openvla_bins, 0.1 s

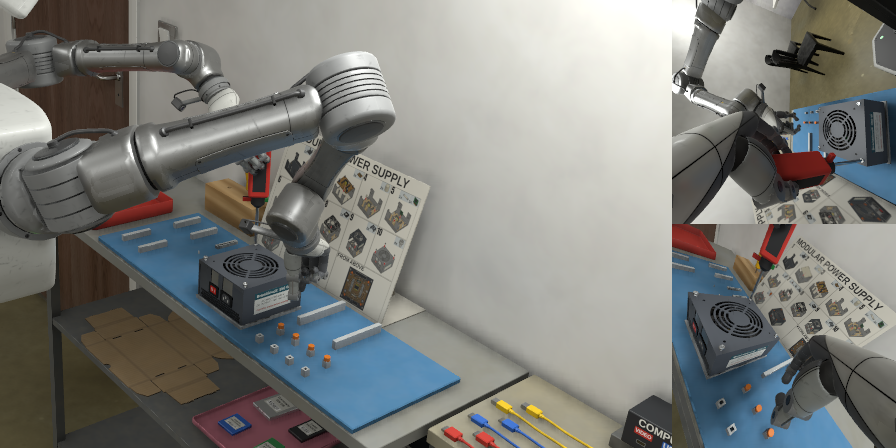R -67 127 1681, -9 91 41, 32 -36 87, 6, tips 17 35 122, 18 67 124, 7 47 81, -11 44 71. L -162 -124 1818, 59 71 39, -9 -43 90, 36, tips 14 -22 134, 25 -74 135, 6 -74 135, -11 -74 131. Base. Camera 922, 9 -91 -41

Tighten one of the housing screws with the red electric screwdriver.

128 128 128 128 128 128 16 128 128 128 128 128 128 128 128 128 128 128 128 128 128 128 128 128 128 52 128 128 128 128 128 128 128 128 128 128 128 128 128 128 128
